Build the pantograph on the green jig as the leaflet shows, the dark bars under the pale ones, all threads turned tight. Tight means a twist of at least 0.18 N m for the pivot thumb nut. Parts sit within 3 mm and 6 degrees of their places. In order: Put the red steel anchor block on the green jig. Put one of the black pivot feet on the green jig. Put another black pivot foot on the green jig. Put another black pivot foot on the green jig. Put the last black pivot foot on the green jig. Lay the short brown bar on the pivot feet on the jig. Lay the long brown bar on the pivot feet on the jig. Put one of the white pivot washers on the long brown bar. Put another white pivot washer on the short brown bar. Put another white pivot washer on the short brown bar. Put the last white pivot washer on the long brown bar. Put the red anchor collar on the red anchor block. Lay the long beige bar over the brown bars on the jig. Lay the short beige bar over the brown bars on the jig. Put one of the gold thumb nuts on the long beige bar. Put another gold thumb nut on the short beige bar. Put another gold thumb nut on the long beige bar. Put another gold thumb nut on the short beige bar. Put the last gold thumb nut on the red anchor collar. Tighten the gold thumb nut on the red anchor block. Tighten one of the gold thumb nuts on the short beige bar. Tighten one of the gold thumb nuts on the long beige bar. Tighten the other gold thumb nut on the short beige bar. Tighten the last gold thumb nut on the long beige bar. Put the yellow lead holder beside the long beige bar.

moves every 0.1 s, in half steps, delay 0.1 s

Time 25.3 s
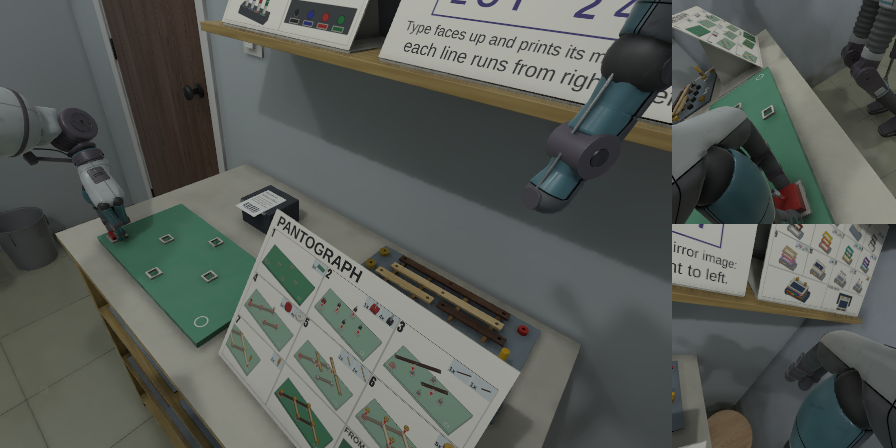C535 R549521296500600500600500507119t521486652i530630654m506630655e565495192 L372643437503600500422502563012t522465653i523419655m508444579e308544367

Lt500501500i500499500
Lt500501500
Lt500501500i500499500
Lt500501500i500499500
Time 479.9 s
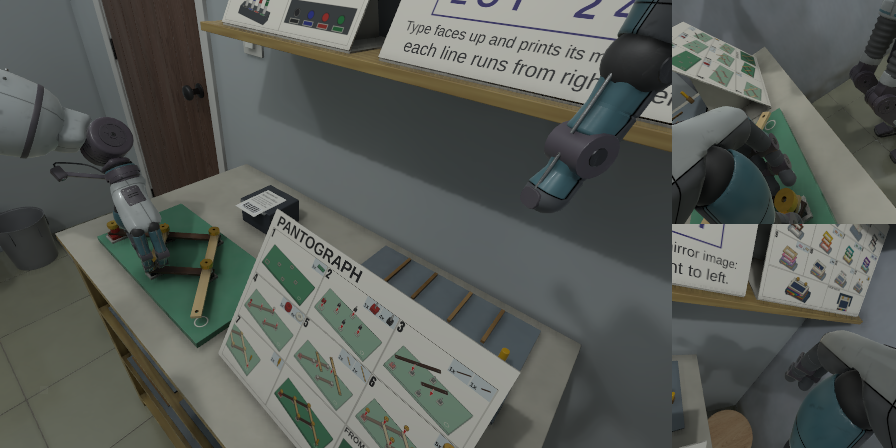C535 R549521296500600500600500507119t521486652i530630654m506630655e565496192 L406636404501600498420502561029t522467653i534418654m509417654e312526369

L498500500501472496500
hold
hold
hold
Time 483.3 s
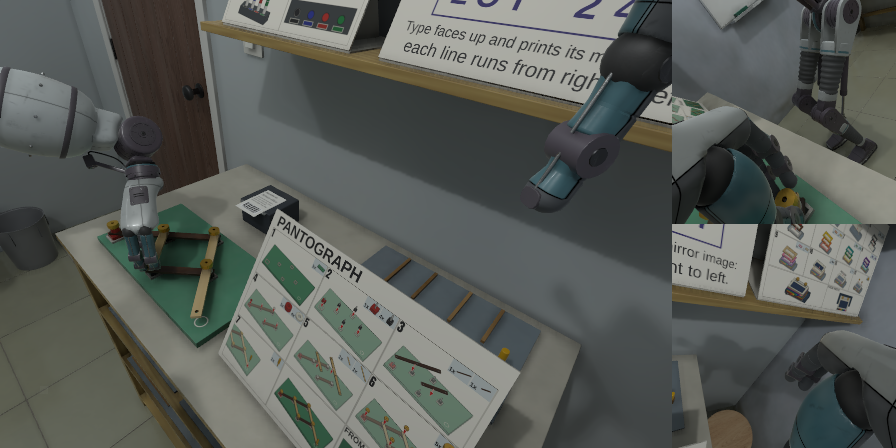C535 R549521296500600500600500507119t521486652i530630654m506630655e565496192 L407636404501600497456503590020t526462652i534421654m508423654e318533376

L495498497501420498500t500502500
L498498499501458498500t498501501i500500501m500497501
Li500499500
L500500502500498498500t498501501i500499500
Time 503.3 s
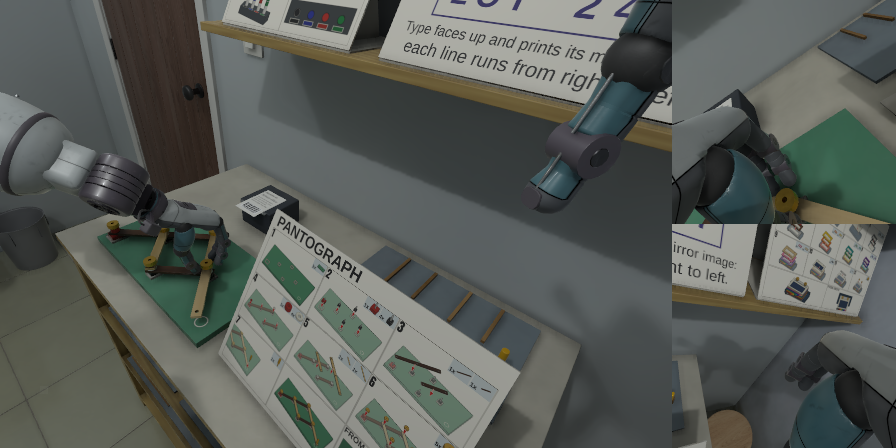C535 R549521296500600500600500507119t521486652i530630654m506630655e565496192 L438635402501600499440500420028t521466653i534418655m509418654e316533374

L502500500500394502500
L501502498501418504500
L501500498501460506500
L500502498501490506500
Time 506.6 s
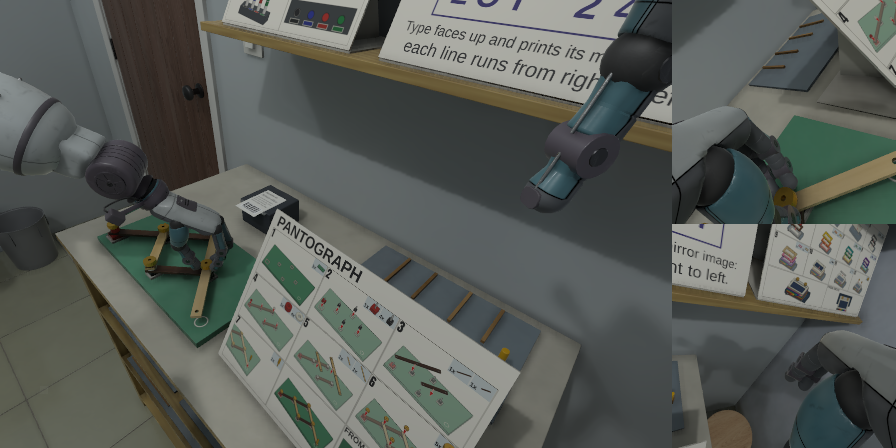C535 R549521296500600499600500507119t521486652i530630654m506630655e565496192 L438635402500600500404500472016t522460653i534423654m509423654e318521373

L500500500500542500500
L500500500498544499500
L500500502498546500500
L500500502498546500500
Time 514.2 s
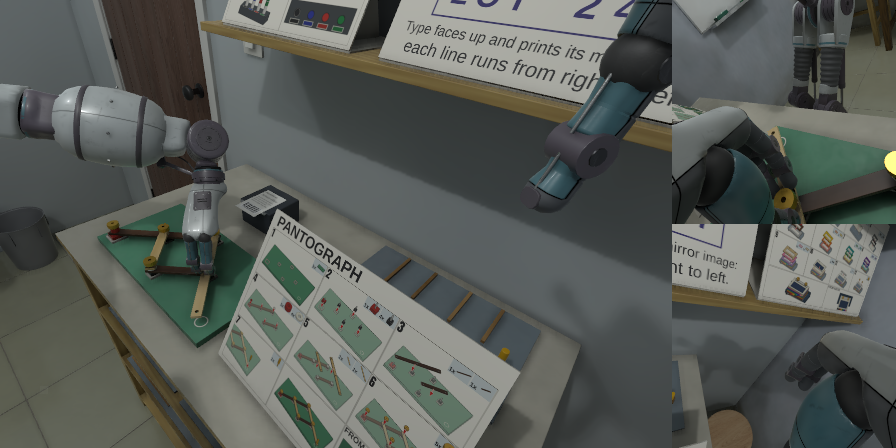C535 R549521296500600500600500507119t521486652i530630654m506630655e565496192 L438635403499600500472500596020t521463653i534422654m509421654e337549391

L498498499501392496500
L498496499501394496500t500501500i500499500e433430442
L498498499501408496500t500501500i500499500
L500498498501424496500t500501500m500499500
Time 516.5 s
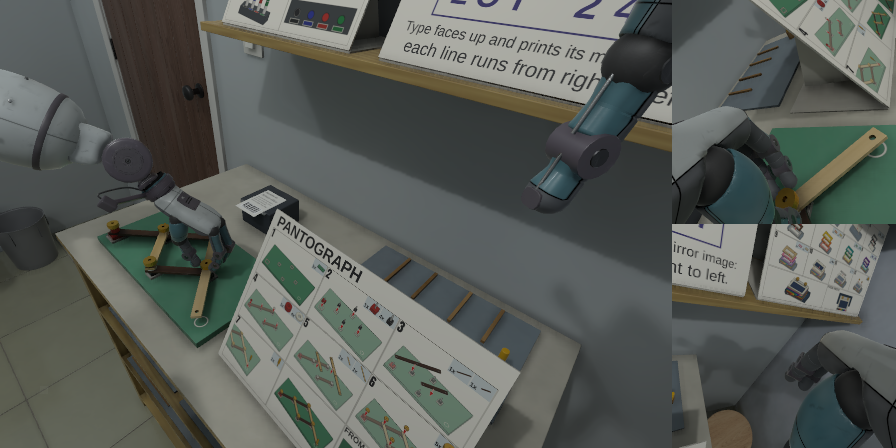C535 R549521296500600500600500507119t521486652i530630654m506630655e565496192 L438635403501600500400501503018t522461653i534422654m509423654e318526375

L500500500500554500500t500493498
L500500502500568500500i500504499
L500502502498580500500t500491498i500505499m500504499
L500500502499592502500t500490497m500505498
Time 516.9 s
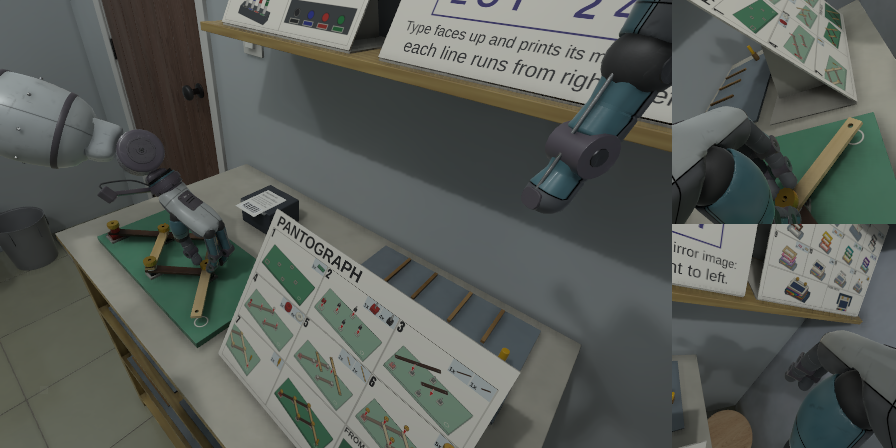C535 R549521296500600500600500507119t521486652i530630654m506630655e565496192 L437635403501600501406501535017t522461653i533422654m509423654e320533378

L502500501499598502500t500489497i499506499
L502502501500598502500
L502502501500598502500t500488497i499507498m500507498
L502500500501598504500
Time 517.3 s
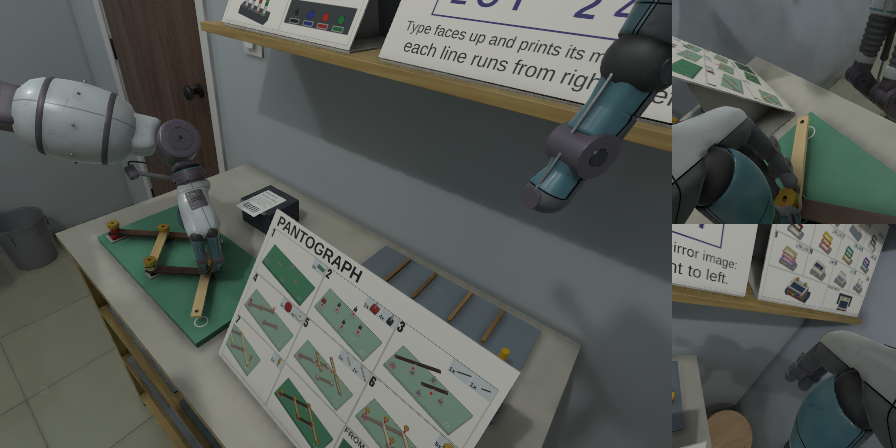C535 R549521296500600499600500507119t521486652i530630654m506630655e565496192 L438635403502600500448501586016t522460653i534423655m509423654e331544387

L502502500501598506500
L502502500501600506500
L502502501501600504500
L500502500501586504500e557532524
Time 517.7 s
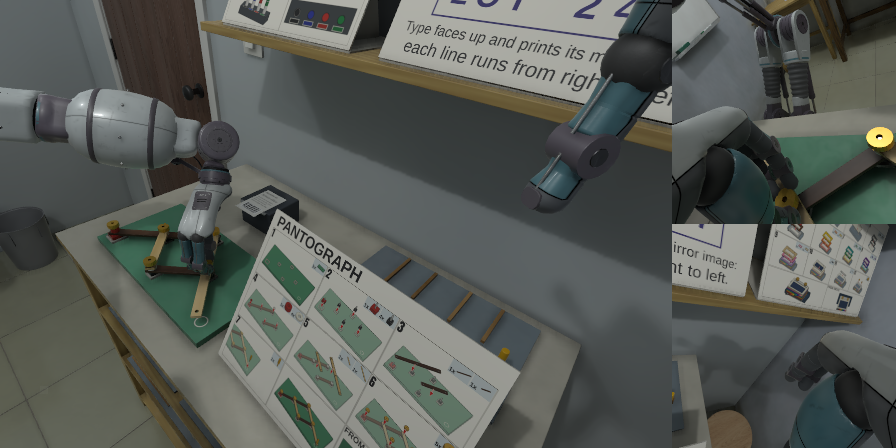C535 R549521296500600499600500507119t521486652i530630654m506630655e565496192 L438635403502600500516500599016t522461653i534424654m509424654e345555395

L500500500501550504500
L500500500503518503500
Lt501489497i499505499m500505498
Lt500492498i499503499m500503499
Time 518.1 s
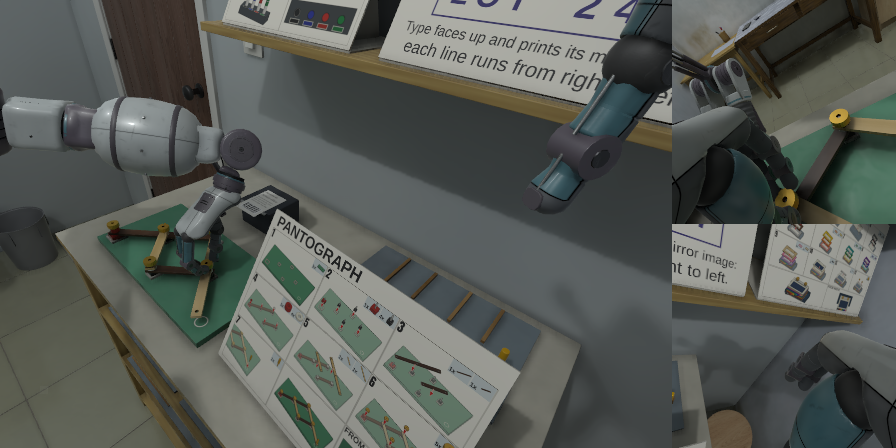C535 R549521296500600499600500507119t521486652i530630654m506630655e565496192 L438635403501600499553500584016t522461653i534424654m509424654e352559398

L498500500500496502500t500495498i499502499m500502499
L498502500500484502500t500499500i500501500m500501500
L498502500500464500500t501500500i501500500m500500499
L498500500500430500500t501500500i500499500m500499500
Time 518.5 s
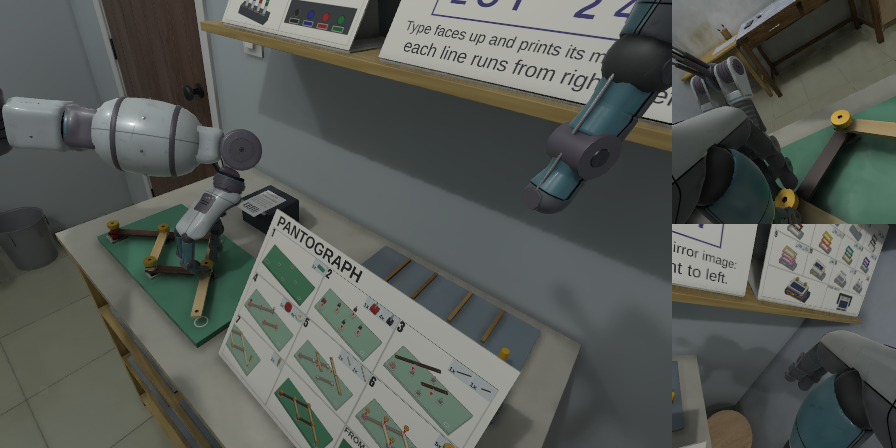C535 R549521296500600500600500507119t521486652i530630654m506630655e565496192 L438635403500600500550500587018t521462653i534423654m509424654e351559398

L498500500500404498500t501500500
L496500501500390498500t500501500i500498500m500499500
L496498501500388498500t500503500i500496500m500496500
L496498501500388498500t500503500i500497500
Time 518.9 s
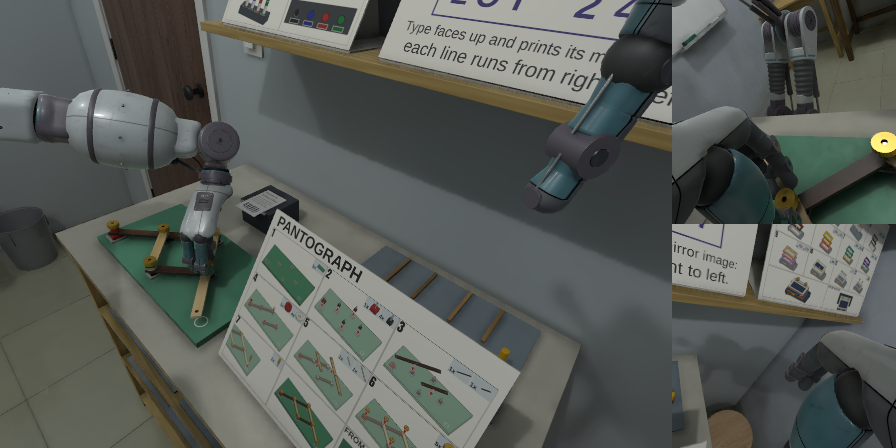C535 R549521296500600500600500507119t521486652i530630654m506630655e565496192 L438636403500600500492500600021t522463653i534422654m509422654e341553394

L498498500499388496500e415432442
L498498500501388496500i500499500
L498498499501392496500m500499500
L497500497501410496500
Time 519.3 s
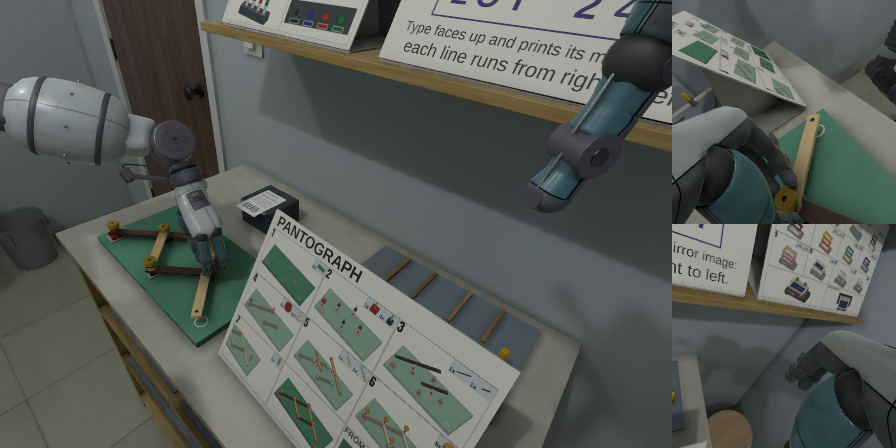C535 R549521296500600500600500507119t521486652i530630654m506630655e565496192 L438635403499600500423499564027t521466653i534419654m509418654e325540383

L500498498501426496500
L500498500501434498500
L502498500501454498500
L501498498
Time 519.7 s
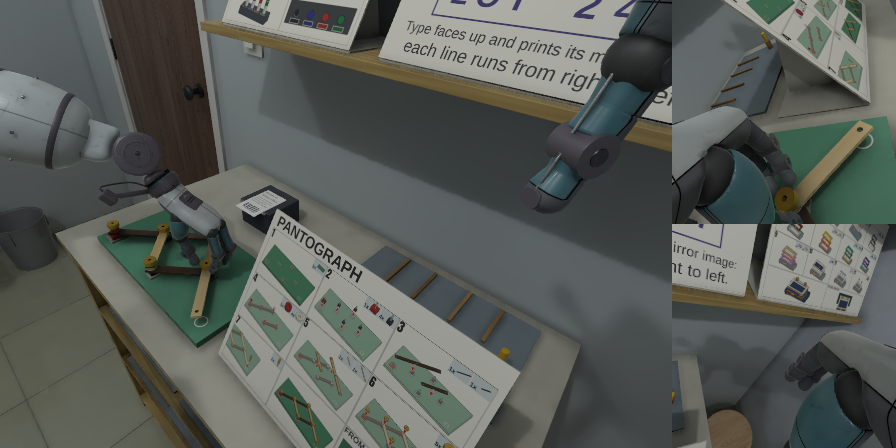C535 R549521296500600500600500507119t521486652i530630654m506630655e565496192 L437635403499600499401499512027t521466653i534418654m509418654e319528376

hold
hold
Lt500499500m500501500
Lt500496500i499504500m500505500
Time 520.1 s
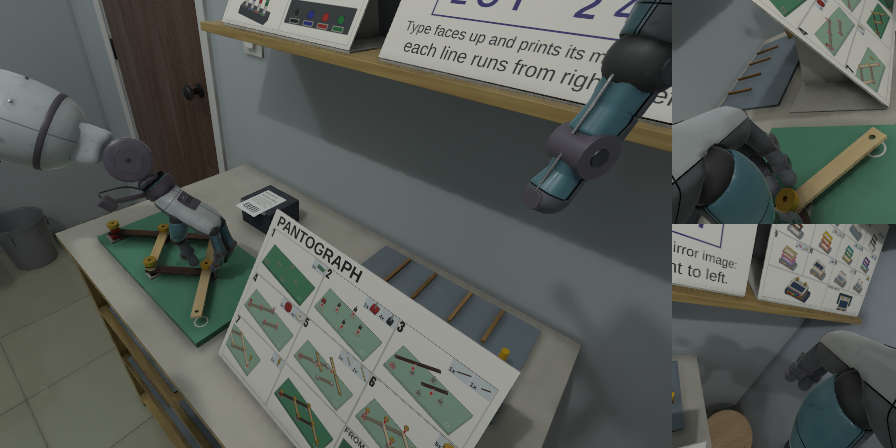C535 R549521296500600500600500507119t521486652i530630654m506630655e565496192 L438635403500600500400500503027t521466653i534418654m509418654e318526375

Lt500495500
Lt500495500i500505500m500505500
Lt500499500i500501500m500501500
Lt500495498i500502499m500503498
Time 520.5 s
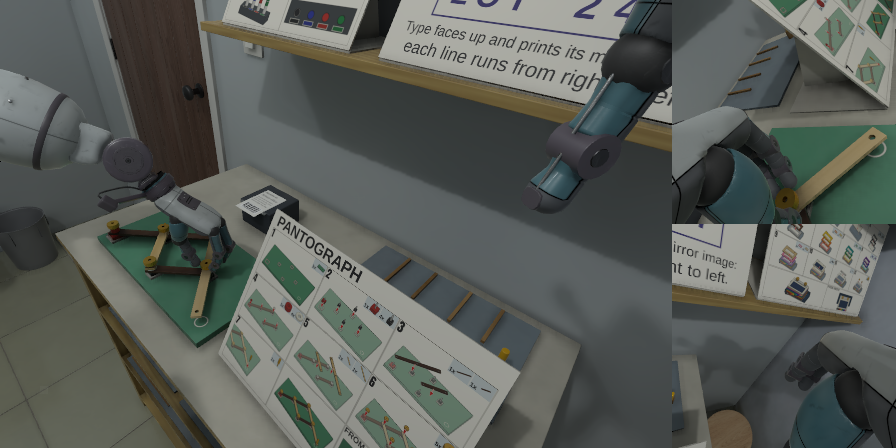C535 R549521296500600500600500507119t521486652i530630654m506630655e565496192 L438635403500600500400500503020t522462653i534422655m509422655e318526375

Lt501489496i499504498m499505497
Lt501487496i499506498m499506497
hold
L500500500500520500500
L500500500500546500500
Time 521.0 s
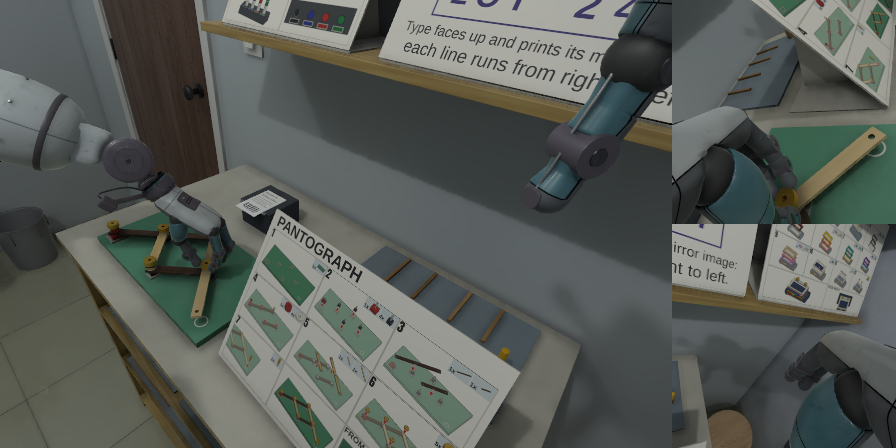C535 R549521296500600500600500507119t521486652i530630654m506630655e565496192 L437635403500600500400500503017t522460652i534423654m508423654e318526375

L502500501500564498500
L502500501498576500500
L502500501498588500500
L502500501500596502500
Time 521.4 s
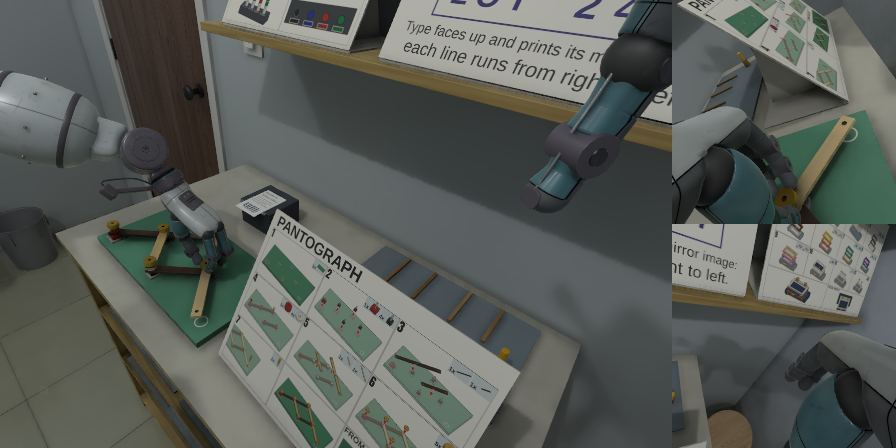C535 R549521296500600500600500507119t521486652i530630654m506630655e565496192 L437635403501600500410501543016t522460652i534423654m508423654e321534379

L502500501500598502500
L502500500499600502500
L502500500499600504500
L502500500501598504500
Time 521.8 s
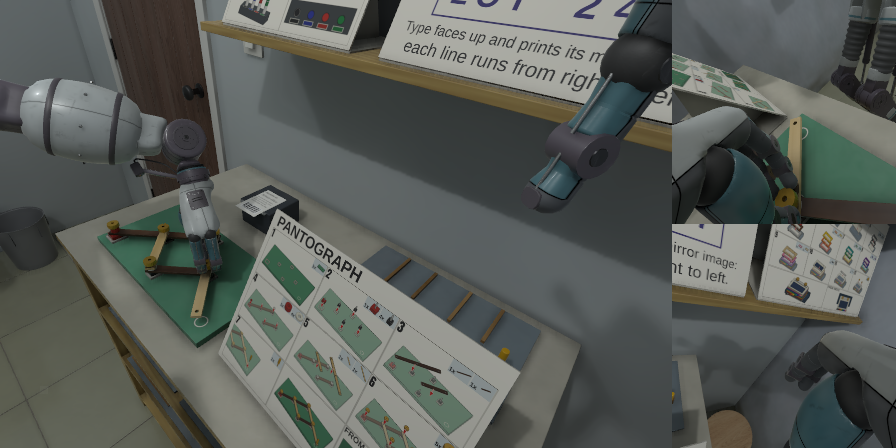C535 R549521296500600499600500507119t521486652i530630654m506630655e565496192 L438635403502600500458501591016t522460652i534423654m508423654e333546389

L502500500501598504500
L502500500501598504500
L502502500501596504500
L500500500501568504500
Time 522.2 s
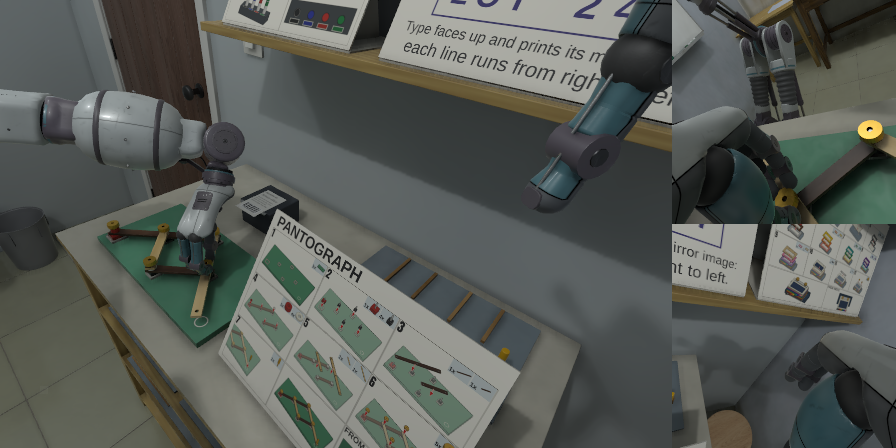C535 R549521296500600499600500507119t521486652i530630654m506630655e565496192 L438635403503600499526500597016t522460652i534423654m508423653e346557396

hold
L498500499503506503500t499489497i499506498
hold
hold
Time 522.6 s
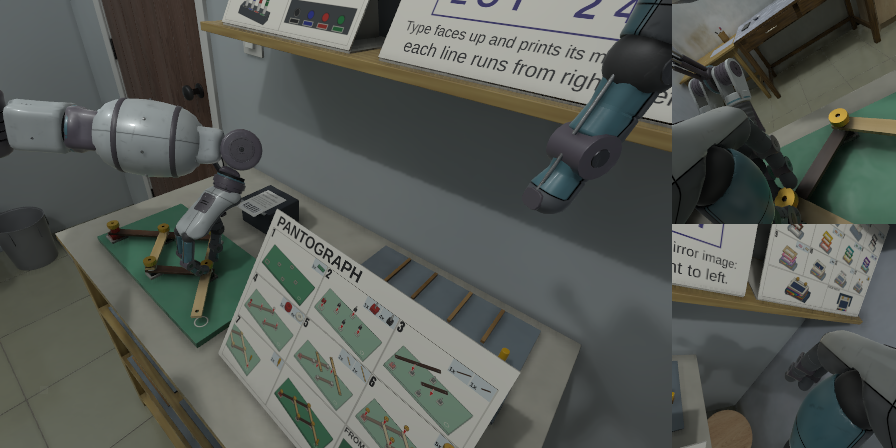C535 R549521296500600499600500507119t521486652i530630654m506630655e565496192 L438635403501600499554500584016t522460652i534423654m508423653e352560398

L498500500500486502500t500491498i499504499m501504499
L498500500500468502500t500496499i500502500m500502500
L498500500500436500500t501500500i500499500m499500500
L496500501500408500500t501500500
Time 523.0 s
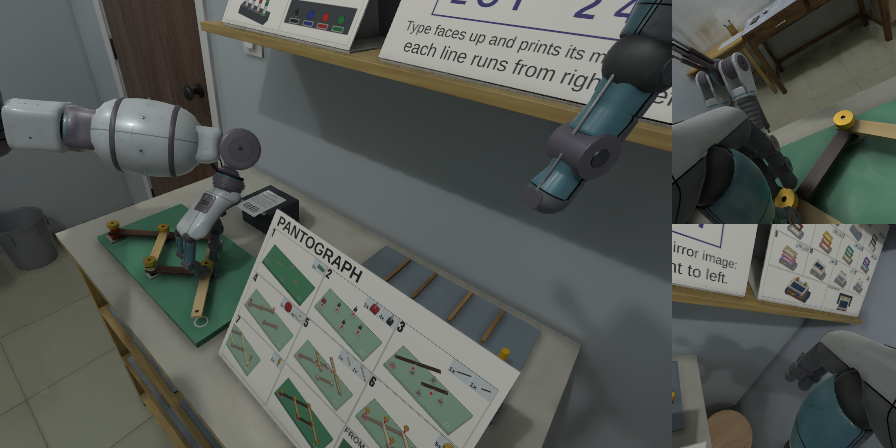C535 R549521296500600500600500507119t521486652i530630654m506630655e565496192 L438635403500600500545500589017t521461653i534423654m509423654e351560398

L496500499500392498500t501500500i500499500m500499500
L496500499500388498500t500501500i500499500m500499500
Re500500498 L498498500500388498500t500502500i500498500m500498500e417434451
L498498500500388498500i500499500m500498499
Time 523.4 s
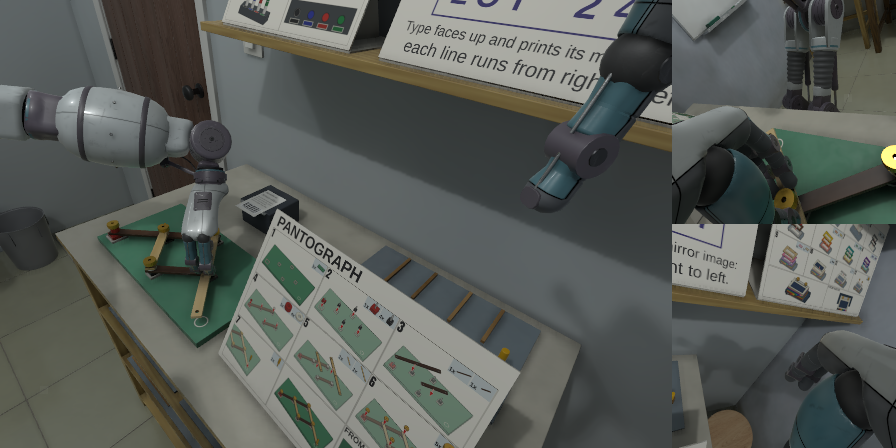C535 R549521296500600500600500507119t521486652i530630654m506630655e565496192 L438635403499600500477500597020t521463653i534422654m508422654e338550392

L498498500501388496500
L496498499501392496500t500501500i500499500m501498500
L496498499501406496500t500502500i500498500
L498498499501420496500
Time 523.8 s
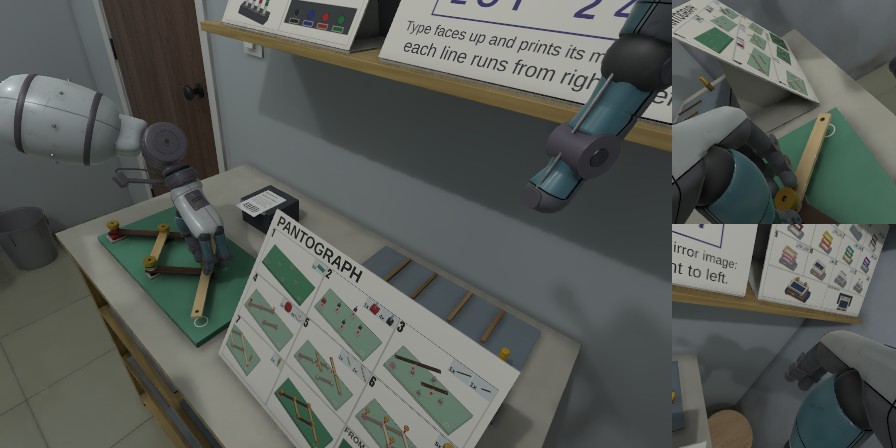C535 R549521296500600500600500507119t521486652i530630654m506630655e565496192 L438635403499600500415499553023t521464653i534420654m508420653e324537381

L500500500501430498500m500499501e476450469
L502498500501452498500i500499501
hold
hold
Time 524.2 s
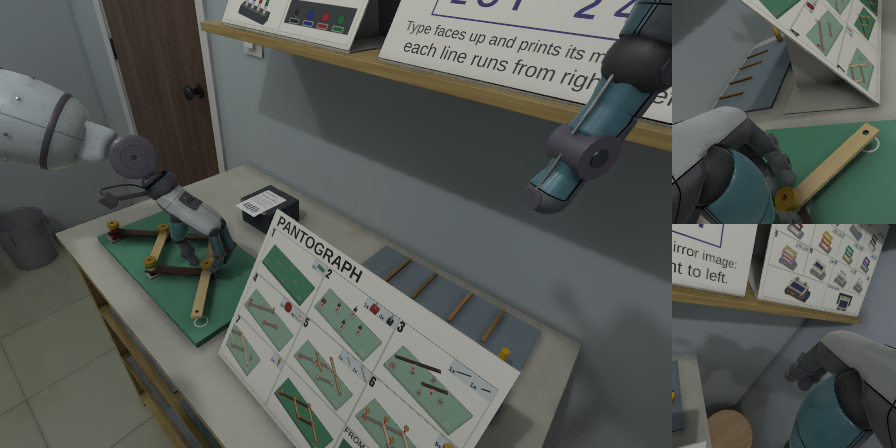C535 R549521296500600499600500507119t521486652i530630654m506630655e565496192 L438635403499600499400499508027t521466653i534418654m509418654e319527375

L500500500501500498500
hold
hold
Li500502500m500501500
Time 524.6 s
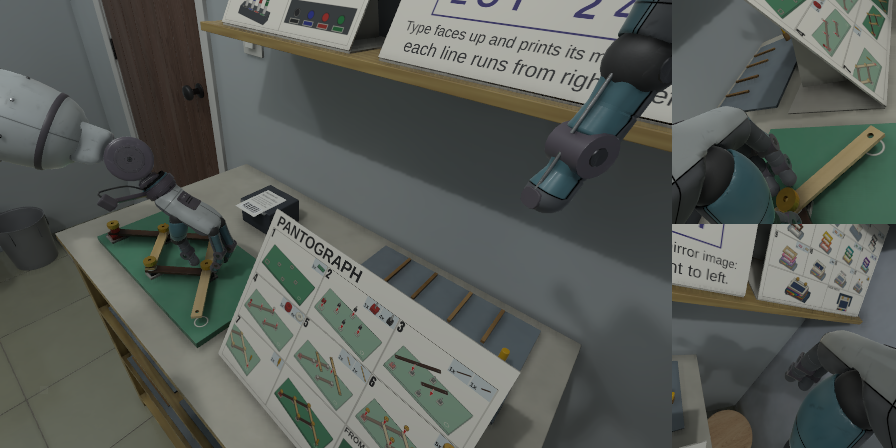C535 R549521296500600500600500507119t521486652i530630654m506630655e565496192 L438635403501600500400501506027t521466653i534418655m509418655e318526375

Lt500497501i500506500m500505500
Lt500496501i500506500
Lt500496500m500505500
Lt500499499m500500499
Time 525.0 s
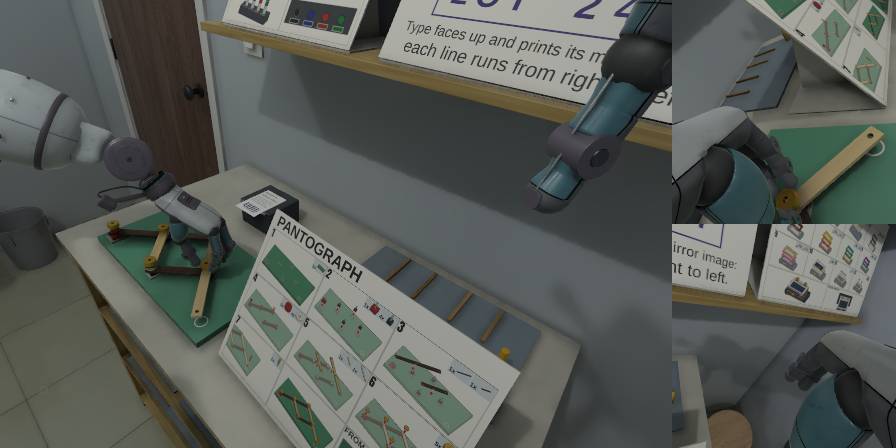C535 R549521296500600500600500507119t521486652i530630654m506630655e565496192 L438635403501600500400501506021t521463654i534422655m509422655e318526375

Lt501495499i499504499m500501499
Lt501492498i499505498m500503498
Lt501491498i499505498
Lt501491498i499507498m500505499
L498502500500522500500
L500502500500548500500
L500502502500564500500
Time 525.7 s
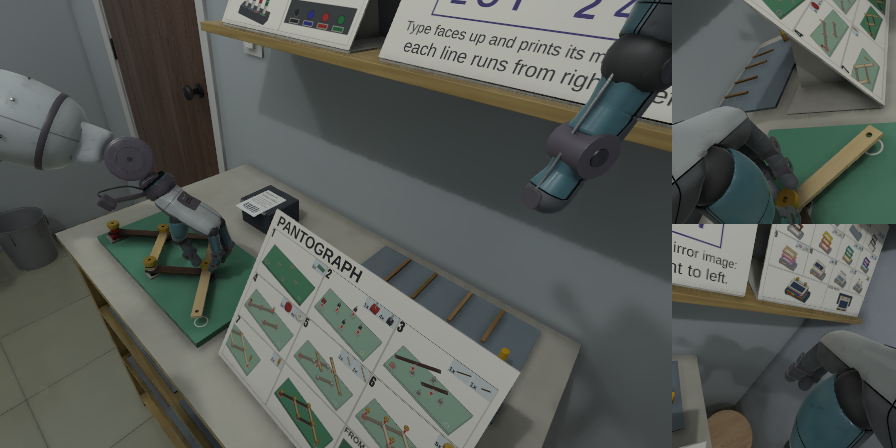C535 R549521296500600500600500507119t521486652i530630654m506630655e565496192 L437635403501600500401500511016t521461653i534423655m509424654e318527375

L500502502498578500500t501490497
L500502502499596502500i499507498m500504498
L502502501499610502500
L502502501499614502500
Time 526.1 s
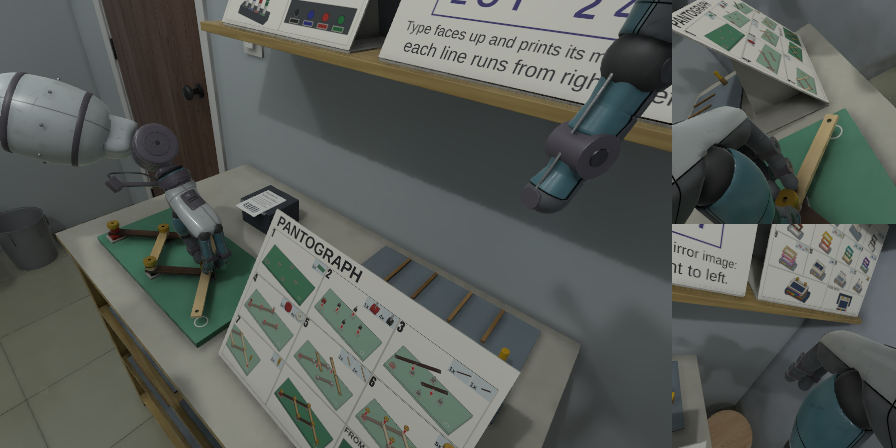C535 R549521296500600500600500507119t521486652i530630654m506630655e565496192 L438635403501600500421501561016t521461653i534424655m509424654e324538382

L502502501499614502500
L502502501501614504500
L502502501501614504500
L502502500501614504500e578552537
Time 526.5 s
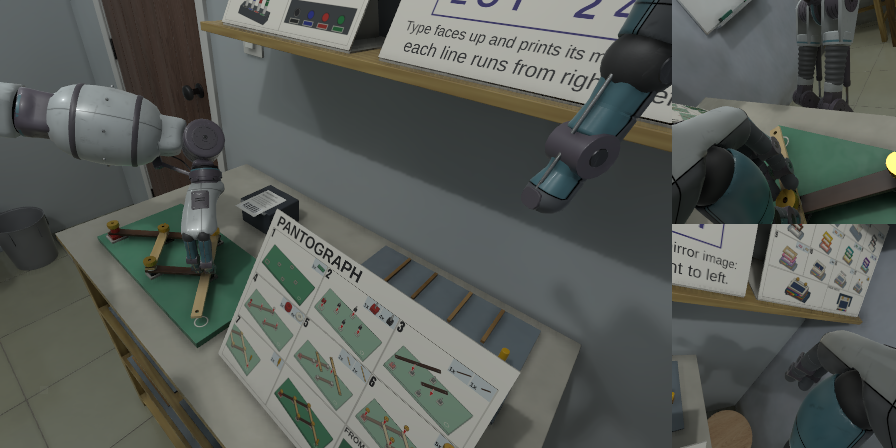C535 R549521296500600499600500507119t521486652i530630654m506630655e565496192 L438635403502600500490501599016t521461653i534424655m509424654e339552393

L502502501501590504500
L502500501501548504500t501488497
hold
hold
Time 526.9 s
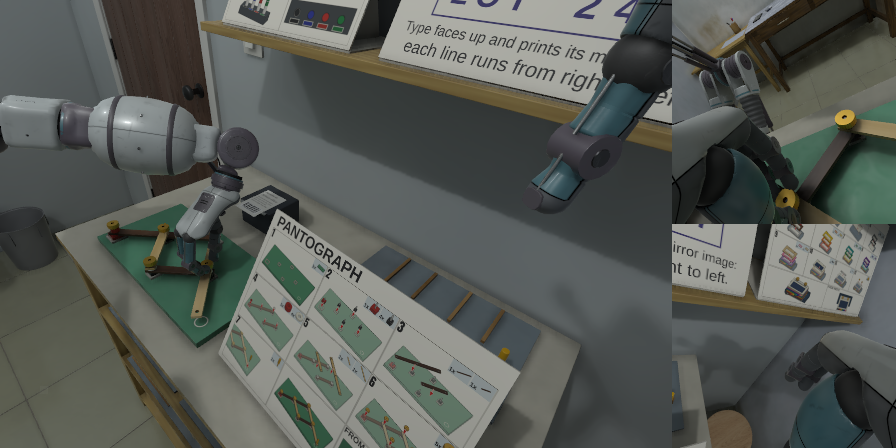C535 R549521296500600499600500507119t521486652i530630654m506630655e565496192 L438635403502600499548500588016t521461653i534424655m509424654e351559398

L498500500502500501500
hold
Lt501490498i499505499
L500502500500492500500t500495499i499503499m500502499
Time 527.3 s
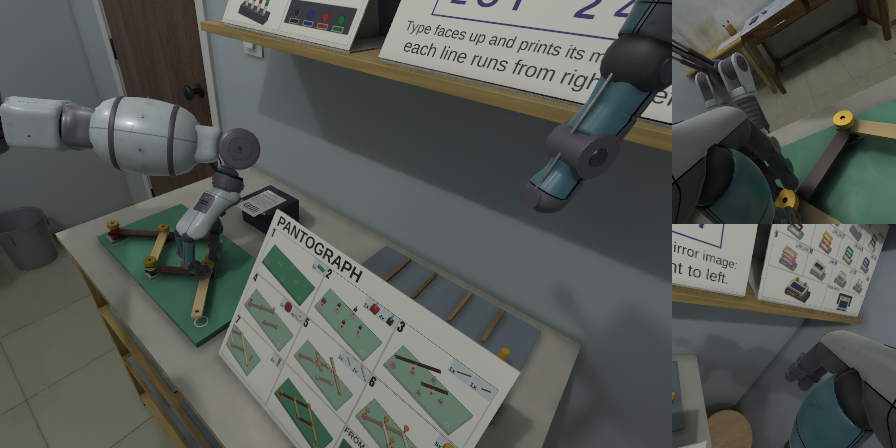C535 R549521296500600500600500507119t521486652i530630654m506630655e565496192 L438635403501600500549500587016t521461653i534425655m509424654e351559398

L498502500500480500500t500500499i500501500m500501500
L498502500500454500500t500501500i500499500m500499500
L498500500500424500500
L498500500500402500500t501500500i500498500m500499500
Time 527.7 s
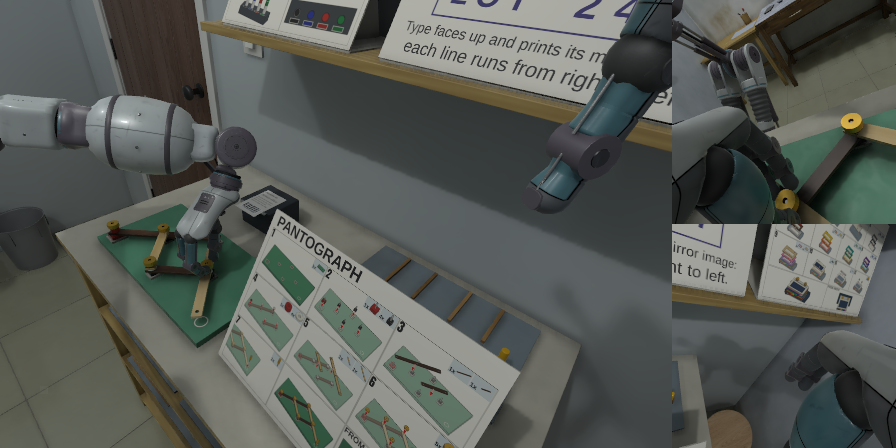C535 R549521296500600500600500507119t521486652i530630654m506630655e565496192 L438635403501600500535500594018t520463653i534424655m509423654e349558397

L496500501500394498500t501501500m500499500
L498498500499392496500t501503500i500496500m500496500
L498498500499392496500
L498498499499392496500t500501500i500498500e423432444
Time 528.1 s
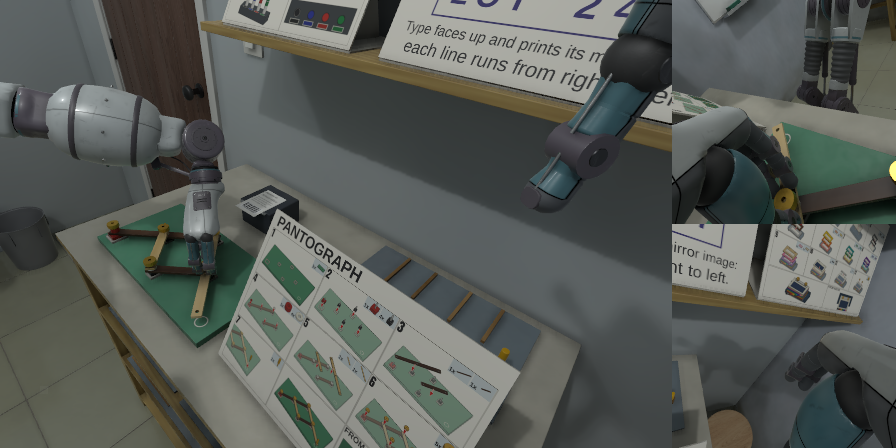C535 R549521296500600500600500507119t521486652i530630654m506630655e565496192 L438635403499600500464499593023t521464653i534421655m509421654e335548390

L498498499501392496500i500498500
L498498499501400496500
L498498499501416496500t500501500
L500498498501426496500
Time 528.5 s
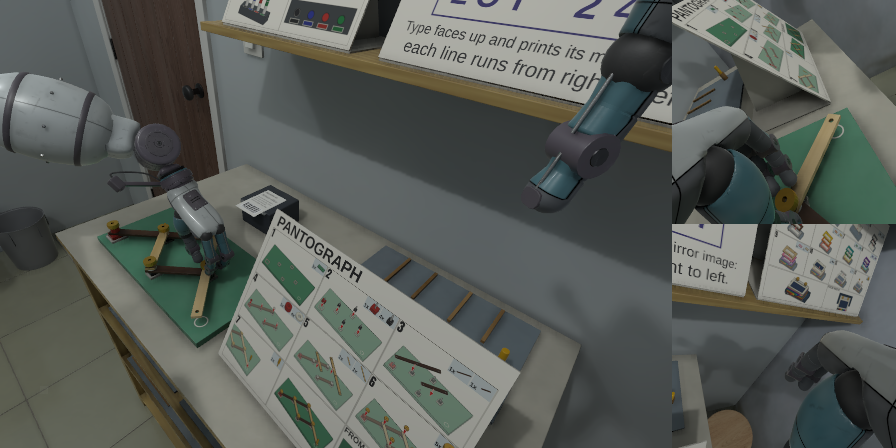C535 R549521296500600500600500507119t521486652i530630654m506630655e565496192 L438635403499600500410499544027t521466653i534418655m509418654e322535380

L501498498501442498500m500499500
L501498498501470498500
hold
hold
